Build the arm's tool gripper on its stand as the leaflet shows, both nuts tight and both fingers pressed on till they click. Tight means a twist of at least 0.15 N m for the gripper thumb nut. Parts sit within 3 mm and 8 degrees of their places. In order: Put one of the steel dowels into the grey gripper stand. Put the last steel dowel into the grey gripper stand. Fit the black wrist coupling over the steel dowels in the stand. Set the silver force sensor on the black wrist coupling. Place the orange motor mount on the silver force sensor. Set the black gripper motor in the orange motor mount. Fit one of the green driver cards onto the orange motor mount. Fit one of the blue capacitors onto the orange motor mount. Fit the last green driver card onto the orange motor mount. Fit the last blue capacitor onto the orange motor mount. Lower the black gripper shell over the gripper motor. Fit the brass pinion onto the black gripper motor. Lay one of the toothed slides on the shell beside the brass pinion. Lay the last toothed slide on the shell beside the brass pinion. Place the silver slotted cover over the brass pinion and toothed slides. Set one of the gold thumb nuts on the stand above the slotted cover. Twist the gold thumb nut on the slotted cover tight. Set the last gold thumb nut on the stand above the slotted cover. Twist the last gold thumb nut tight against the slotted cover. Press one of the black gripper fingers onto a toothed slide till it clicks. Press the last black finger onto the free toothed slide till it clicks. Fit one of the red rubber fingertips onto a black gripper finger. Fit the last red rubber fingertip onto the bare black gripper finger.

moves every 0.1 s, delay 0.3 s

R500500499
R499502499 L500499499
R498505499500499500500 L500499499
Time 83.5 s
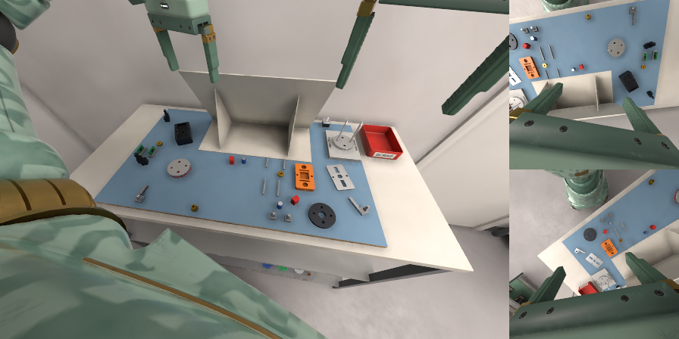C552 R543530301500600500413500550110e589487246 L466543351501600500414501550110e405513320 E530552

R496511498500498500500
R494517498500496500460
R491526497500495500460
R488533497500494500460
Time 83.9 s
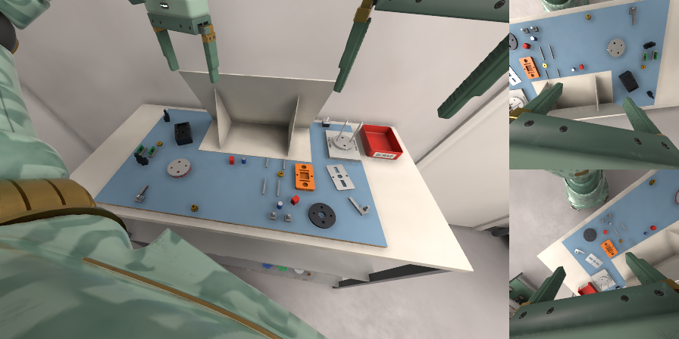C552 R542531301500600500413500549110e589488247 L466543351500600500414501550110e405513320 E530552

R486538496500493500460
R485541496500492500483
R485544496500491500500
R486548495500491500500
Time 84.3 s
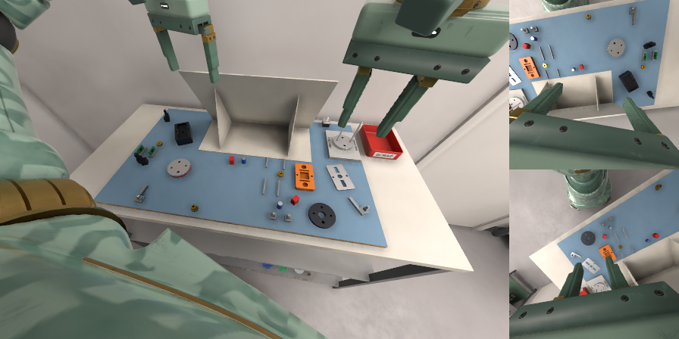C552 R538543300500600500409501542030e591493250 L466543351501600500414501550110e405513320 E530552

R486553495500492500500
R486559496500492500500
R486564496500492500500
R486568496500492500500
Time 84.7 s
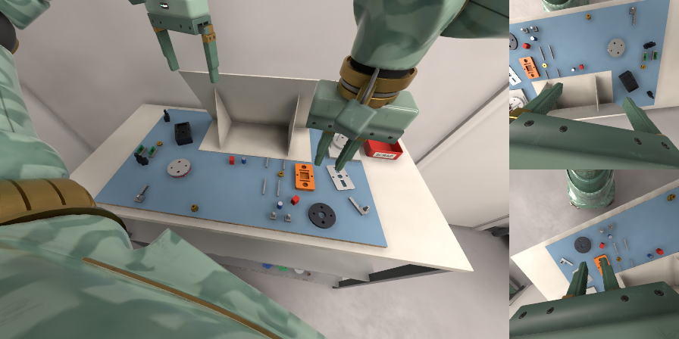C552 R532562298501600500405501530024e592502256 L466543351501600500414501550110e405513320 E530552

R488563496500493500500
R490553497501495501500
R493538498501496501500
R496524498
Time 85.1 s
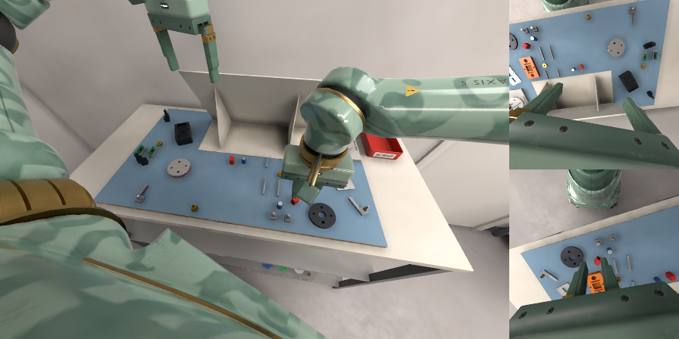C552 R526590296501600499402501519024e589516264 L466543351501600500414501550110e405513320 E530552

R498512499
hold
hold
R500499499500499500500
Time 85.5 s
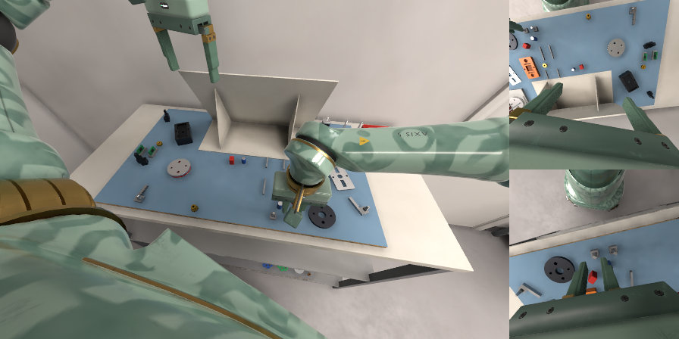C552 R523604296500600500401500514024e587526268 L466543351501600500414501550110e405513320 E530552

hold
R500501500
R500506499
R499511499
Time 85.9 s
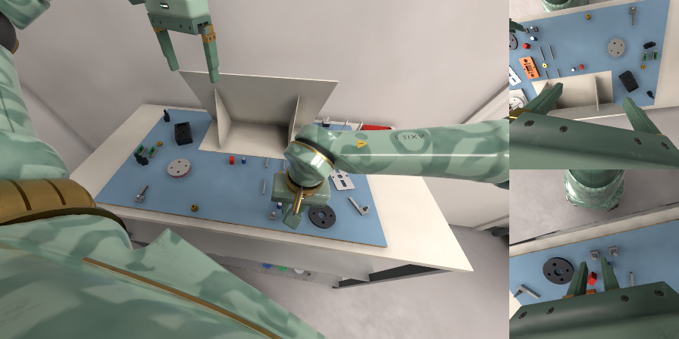C552 R523605296500600500401500514024e587527268 L466543351501600500414501550110e405513320 E530552

R499514499
R499514499e501513501
R500509498
R500504499
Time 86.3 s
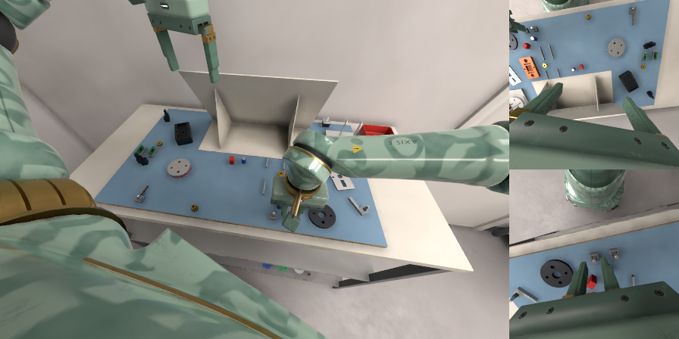C552 R522608295500600500401500513024e586529269 L466543351501600500414501550110e405513320 E530552

hold
hold
R500499500500500500476
hold
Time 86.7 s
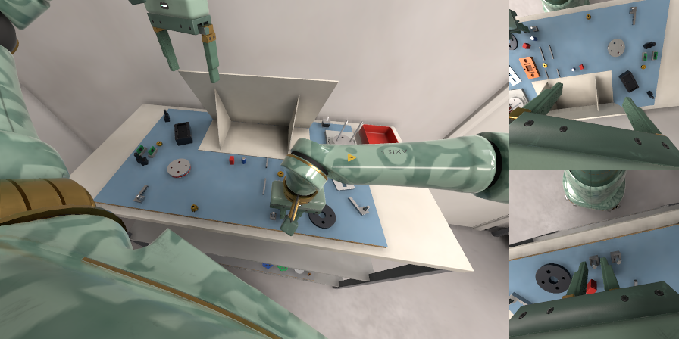C552 R522611295500600500401500514024e586532269 L466543351501600500414501550110e405513320 E530552

hold
hold
hold
hold
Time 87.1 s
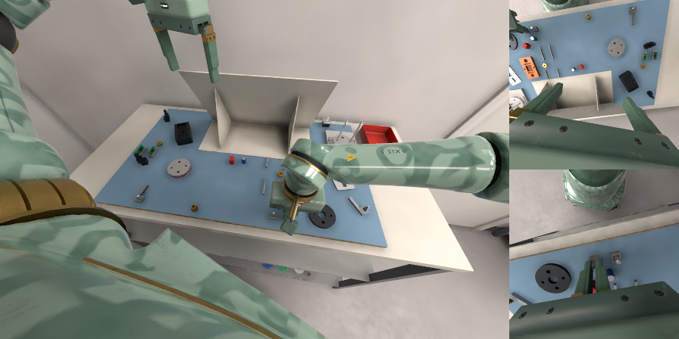C552 R522611295500600500401500514007e586532269 L466543351501600500414501550110e405513320 E530552

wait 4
R500492499501501500500 L504502494500502500460
R502482500501502500500 L509505487500504500460
R510471504500508500500 L518510476500507500460
R518464509500516500500 L526516466500511500460
R531466515500527500500 L533524457500514500460
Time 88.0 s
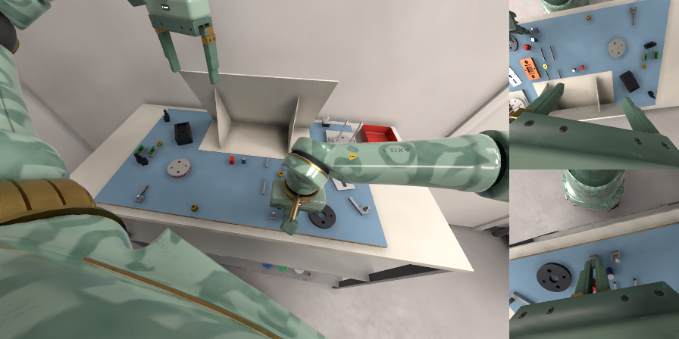C552 R522609295500600500401500515007e587531269 L467544350500600500415501552090e405513320 E530552

R540470520500536500500 L536531453500515500488
R546472524500541500500 L534541454499515499500
R548471526500543500500 L530546459499513499500
R549472526500544500500 L521538470499510499500
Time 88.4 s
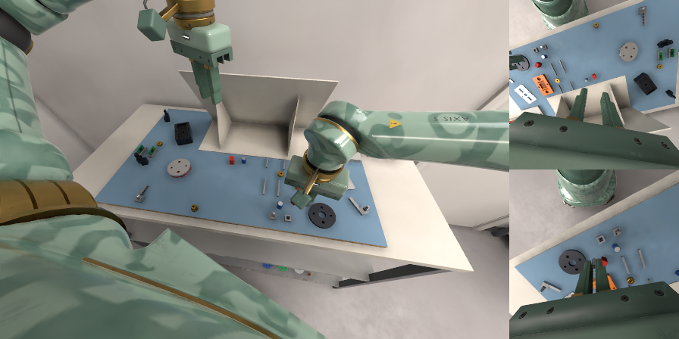C552 R532596300500600500409500543007e592524265 L479552335500600500424500565024e408513323 E530552

R549472525500544499500 L514525481499506499500
R545474523500540499500 L507512490
R538477520501535499500 L502504496500501499500
R528483515501526499500
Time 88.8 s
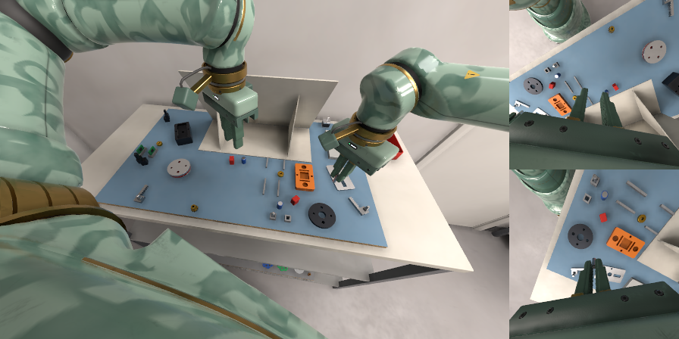C552 R552584311500600500452500588007e600519258 L489568320500600500436500577024e417517329 E530552

R517489509500516499500
R508495504500507500500
hold
hold
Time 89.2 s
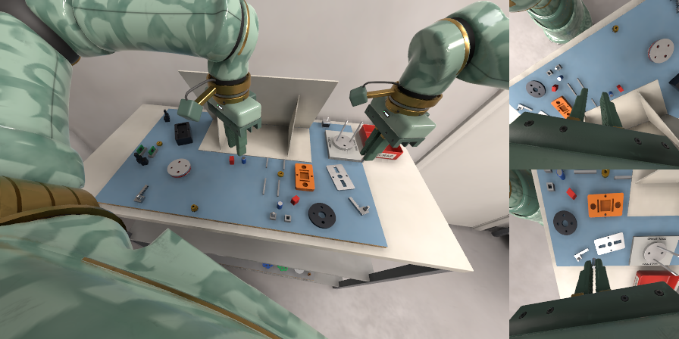C552 R567576319500600500496500600007e602516255 L491570319501600500437501578024e419518330 E530552

hold
B501497503
B504490511
B509479522
B515468533
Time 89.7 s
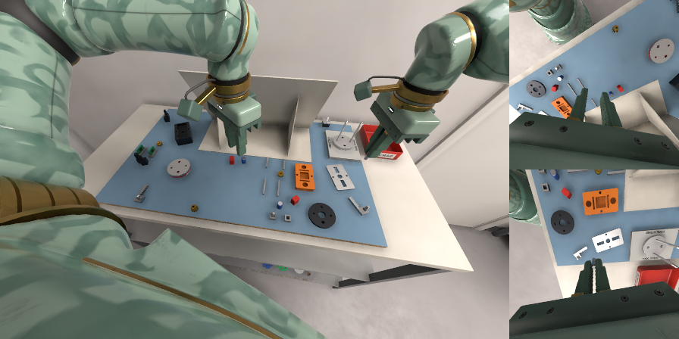C552 R568575320500600500500500600007e602515255 L491570319501600499437501578024e418519330 E530552

B519458543
B523451551
B525447556
B526446558
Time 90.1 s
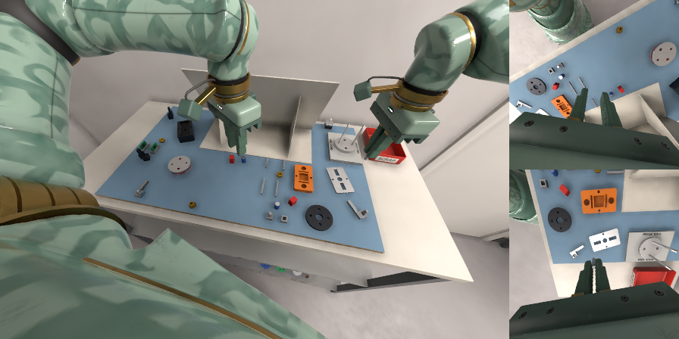C552 R568575320500600500499500600007e603515255 L491570319501600499437501578024e419519330 E530552

B526446557
B524449554
B520455547
B516463538
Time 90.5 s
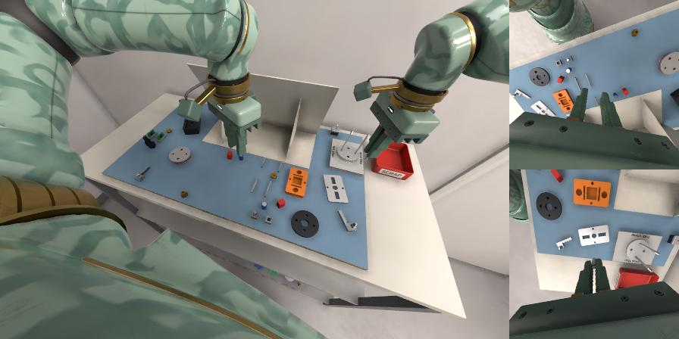C552 R568575320500600500499500600007e602515255 L491570319501600499437501578024e418519330 E530552

B512474527
B507486515
hold
hold
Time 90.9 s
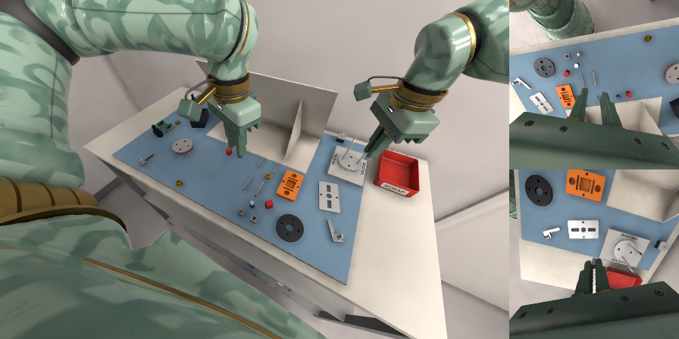C552 R568575320500600500499500600007e602515255 L490570319501600499437501578024e418519330 E530552

hold
hold
hold
hold
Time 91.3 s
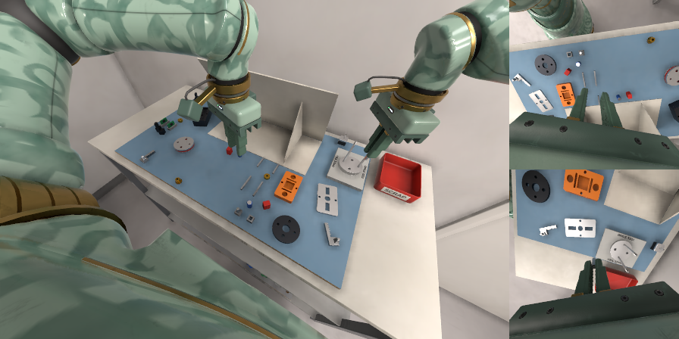C552 R568575320500600500499500600007e602515255 L491570319501600499437501578024e419518330 E530552

hold
R500502500 L500502500
R500509500e501506502 L500509500e501506501
R500518500e503514503 L500517500e501515503
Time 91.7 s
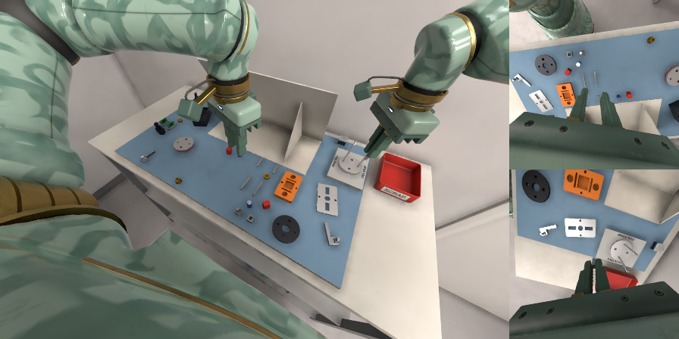C552 R568575320500600500499500600007e602515255 L491570319501600499437501578024e418518330 E530552

R501525500e506520504 L500524501499500500500e501522505
R501528501499500501500e506522505 L501527501e502523506
R500525500e506521505 L500525499e502521506
R499519499500500500500e506518504 L500520499e502519505
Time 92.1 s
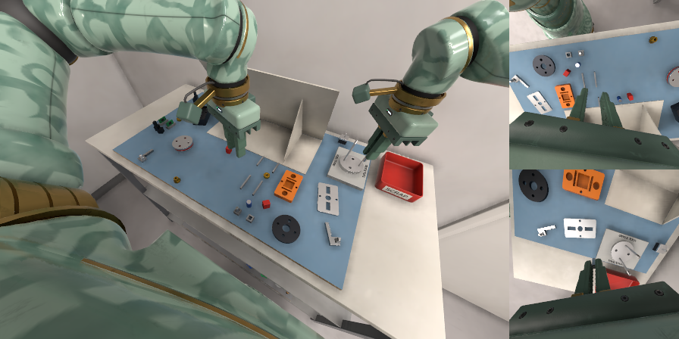C552 R568576319500600500499500600007e602515255 L490571318501600499437501578024e418518329 E530552

R499519499e507518503 L500519499e501520505
R500518499e507519503 L499519499e501521505
R500512499e506514502 L499513499501500500500e500516504
R499503498
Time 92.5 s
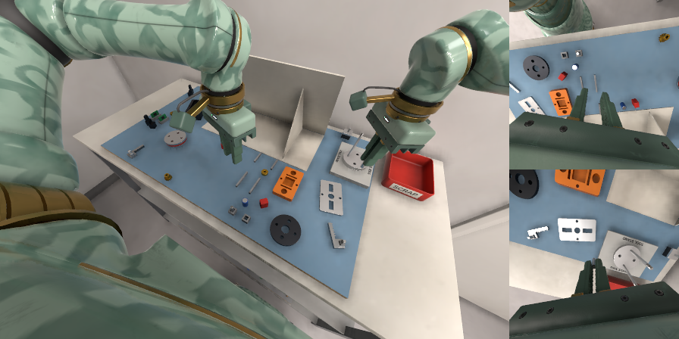C552 R566578315500600499499501600007e602514253 L488572314501600499437502578024e416518328 E530552

hold
R499498499
hold
hold
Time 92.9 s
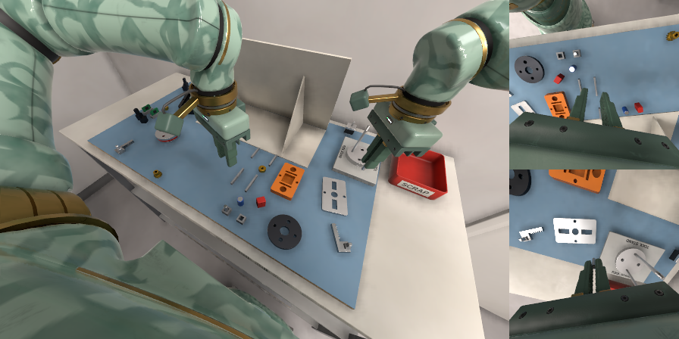C552 R563575311500600499499501600007e602512250 L486570311501600500437501578024e414516326 E530552

R503492504501500500500 L500500499
R506483510
R511477521
R516478530500501499500
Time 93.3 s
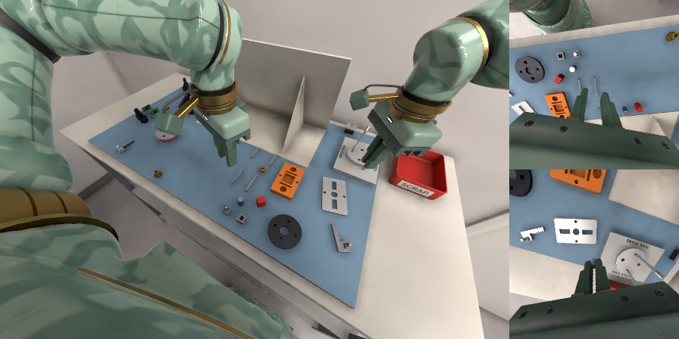C552 R563575311500600499499501600007e602512250 L486570311501600500437501578024e415517326 E530552

R521479539
R524481542501501500500
R521493537
R517507529
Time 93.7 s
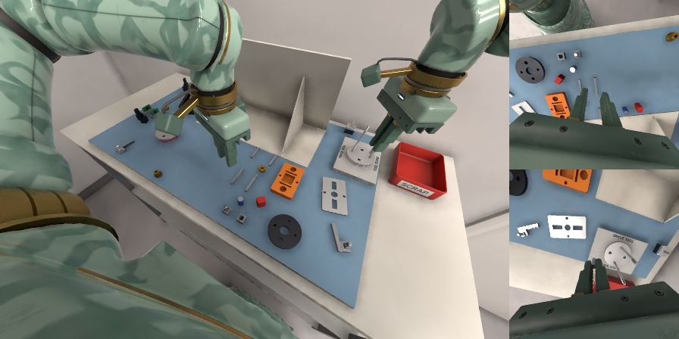C552 R568567319500600499500501600007e598509253 L486570311501600500437501578024e415516326 E530552

R511525519
R506536511
R502540504
R500535501
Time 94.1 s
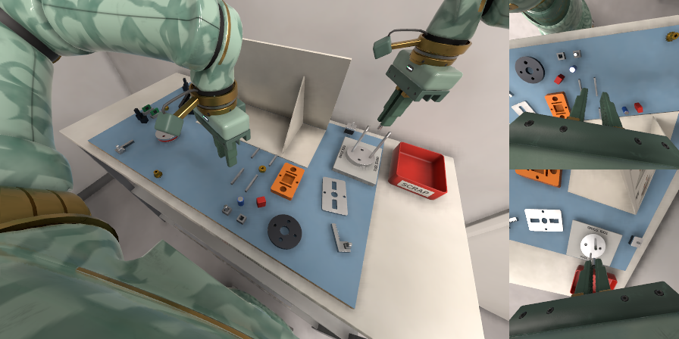C552 R576564335499600499501501600007e586512262 L486570311501600500437501578024e415516326 E530552

R500526499
R500516499
R500507499
hold
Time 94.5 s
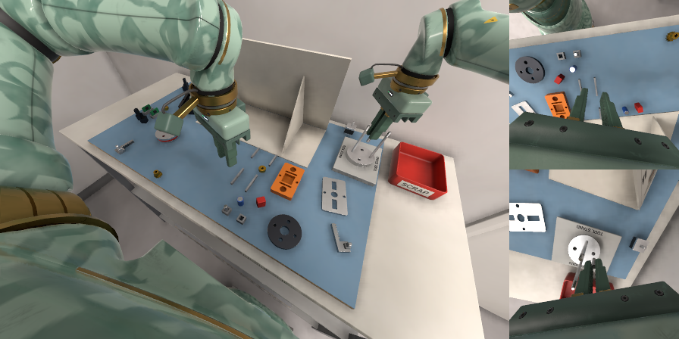C552 R578579337500600500501500600007e586521265 L486570311501600500437501578024e415516326 E530552

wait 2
R500501499
R499502499500501500500
R499503499
R499502499
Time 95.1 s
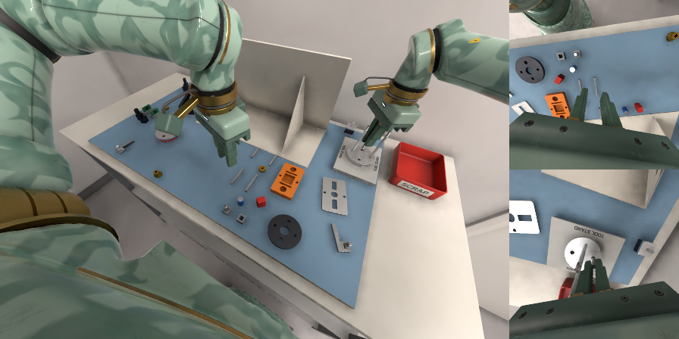C552 R578584337500600500501500600007e587523265 L486570311501600500437501578024e415516326 E530552

R500502499
R500502499
R500502499
R500503500
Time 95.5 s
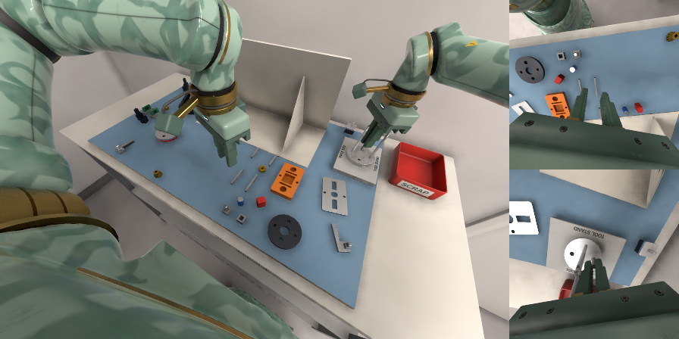C552 R578585337500600500501500600007e587524265 L486570311501600499437501578024e415516326 E530552

R500504500
R499504500
R500503500
R500502500
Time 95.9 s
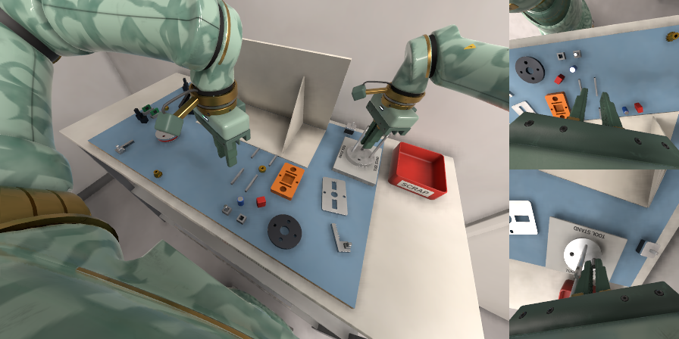C552 R578586337500600500501500600007e587524265 L486570311501600500437501578024e415516326 E530552

hold
hold
hold
R499499500501500500515
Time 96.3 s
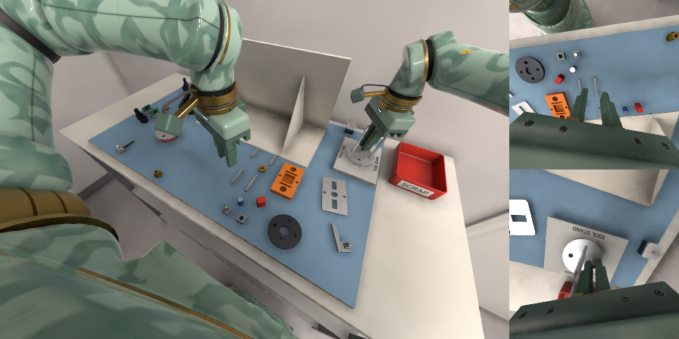C552 R578588337500600500501500600007e587525265 L486570311501600500437501578024e415516326 E530552

R499499500501500500508
hold
R500500499
hold
hold
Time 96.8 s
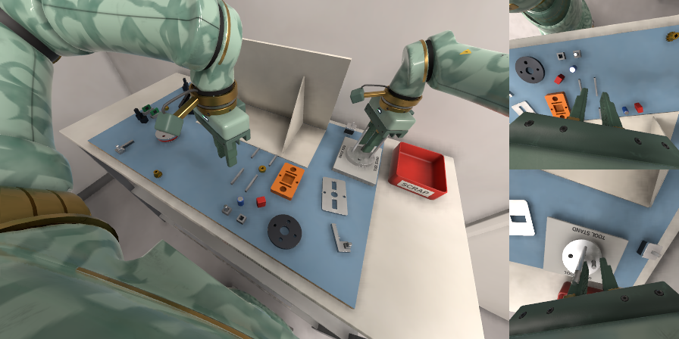C552 R578587337500600500501500600020e588525265 L486570311501600500437501578024e415516326 E530552

hold
R500491499
R500480499
R500463500
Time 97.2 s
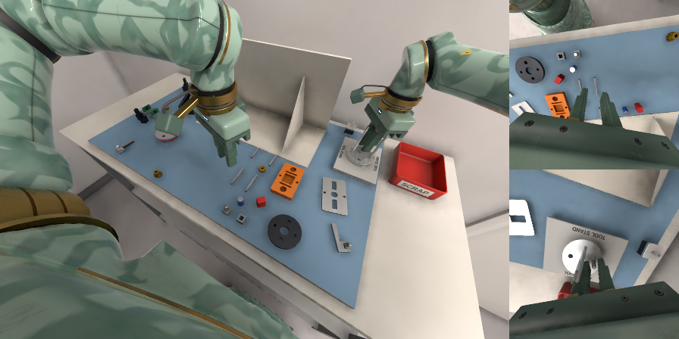C552 R578588337500600501501499600015e588525265 L486570311501600500437501578024e415516326 E530552

R499452499
R499450496
R499458490
R497477475
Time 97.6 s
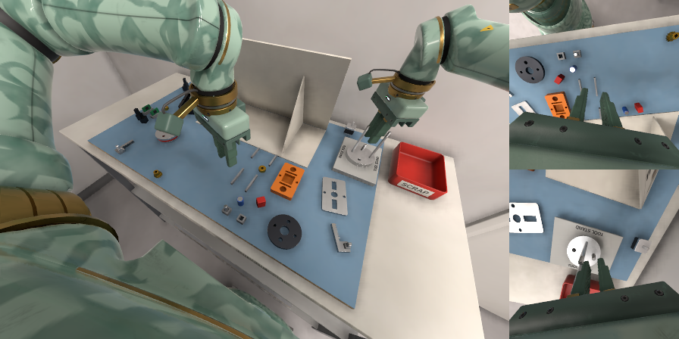C552 R578577337500600501501499600015e587521264 L486570311501600499437501578024e415516326 E530552

R494495459499500500540
R488508448499500500540
R480514446500500501540
R474517458500500501540
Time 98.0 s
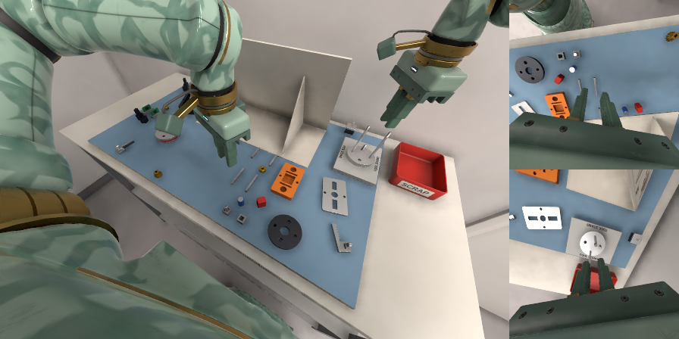C552 R577563330500600501501499600015e589510260 L486570311501600499437501578024e415516326 E530552

R472517476499500501534
R476514491
R483510500
R491510501
